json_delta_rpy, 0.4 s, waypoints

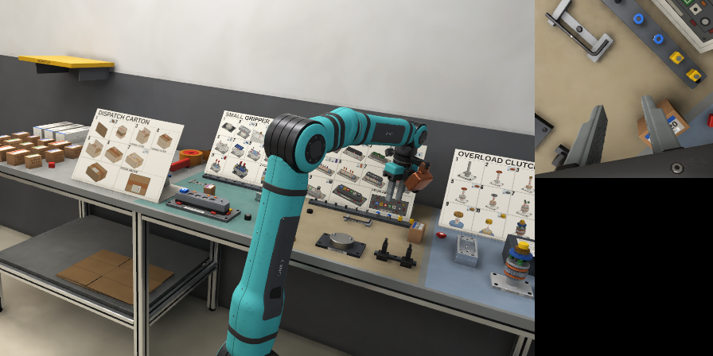R 675 -179 127, 2 5 -100, 86 -51 -1, 38. Base. Camera -716 -399 601, 85 43 -32, 48 -87 9

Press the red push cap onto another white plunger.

{"arm": {"position": {"x": 67.8, "y": -162.0, "z": -36.9}, "rotation": {"roll": -2.7, "pitch": 1.3, "yaw": -11.7}}}
